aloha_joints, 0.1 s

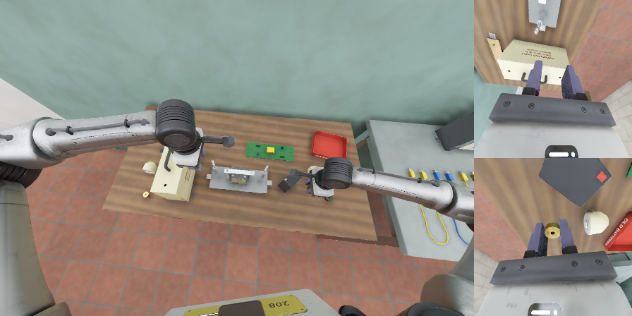R joints 57 71 -87 131 63 -76 -15, 332 -314 125, 0 0 -100, 98 -22 0, 24. L joints 93 33 -92 120 92 -89 -16, 419 90 306, 0 0 -100, -98 22 0, 36. Torso joints 373. Base. Head -7 66. Camera 219 -7 739, 41 -5 -91, -11 -99 0
[1.624, 0.579, -1.607, 2.094, 1.608, -1.546, -0.277, 0.38, 0.987, 1.247, -1.514, 2.289, 1.100, -1.326, -0.255, 0.26, 0.373, 0.000, 0.000, 0.000, -0.115, 1.150]

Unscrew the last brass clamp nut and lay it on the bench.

[1.631, 0.412, -1.592, 1.997, 1.626, -1.552, -0.207, 0.38, 0.895, 1.276, -1.555, 2.207, 1.014, -1.199, -0.312, 0.00, 0.371, 0.000, 0.000, 0.000, -0.115, 1.151]
